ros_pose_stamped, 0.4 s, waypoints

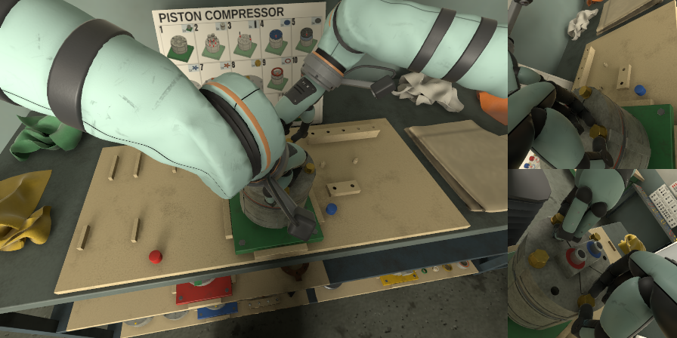R 502 -65 161, 0 1 -100, -42 91 1, 4, tips 15 26 90, 15 48 91, 5 36 59. L 404 -50 160, -1 0 -100, -80 61 1, 7, tips 14 -25 91, 15 -52 92, 6 -37 63. Base. Head -1 37. Camera 207 -2 459, 63 -1 -78, -2 -100 0
right_pose: {position: {x: 0.5019, y: -0.0652, z: 0.1612}, orientation: {x: 0.214, y: -0.977, z: -0.004, w: 0.000}}
right_gripper: {position: 0.0036}
right_thumb: {thumb_x: 0.0148, thumb_y: 0.0258, thumb_z: 0.0899}
right_index: {index_x: 0.0154, index_y: 0.0477, index_z: 0.0910}
right_middle: {middle_x: 0.0052, middle_y: 0.0364, middle_z: 0.0594}
left_pose: {position: {x: 0.4038, y: -0.0503, z: 0.1601}, orientation: {x: 0.444, y: -0.896, z: -0.003, w: 0.004}}
left_gripper: {position: 0.0073}
left_thumb: {thumb_x: 0.0140, thumb_y: -0.0245, thumb_z: 0.0913}
left_index: {index_x: 0.0154, index_y: -0.0522, index_z: 0.0920}
left_middle: {middle_x: 0.0055, middle_y: -0.0367, middle_z: 0.0625}
base: {forward: 0.0000, left: 0.0000, turn_left: 0.000}
head: {pan: -0.017, tilt: 0.646}

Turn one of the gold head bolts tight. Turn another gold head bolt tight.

right_pose: {position: {x: 0.5032, y: -0.0662, z: 0.1609}, orientation: {x: -0.018, y: -1.000, z: 0.001, w: 0.001}}
right_gripper: {position: 0.0000}
right_thumb: {thumb_x: 0.0152, thumb_y: 0.0315, thumb_z: 0.0881}
right_index: {index_x: 0.0163, index_y: 0.0422, index_z: 0.0885}
right_middle: {middle_x: 0.0053, middle_y: 0.0364, middle_z: 0.0551}
left_pose: {position: {x: 0.4037, y: -0.0524, z: 0.1595}, orientation: {x: 0.226, y: -0.974, z: -0.003, w: 0.002}}
left_gripper: {position: 0.0000}
left_thumb: {thumb_x: 0.0151, thumb_y: -0.0324, thumb_z: 0.0878}
left_index: {index_x: 0.0164, index_y: -0.0453, index_z: 0.0888}
left_middle: {middle_x: 0.0052, middle_y: -0.0366, middle_z: 0.0576}
base: {forward: 0.0000, left: -0.0002, turn_left: 0.000}
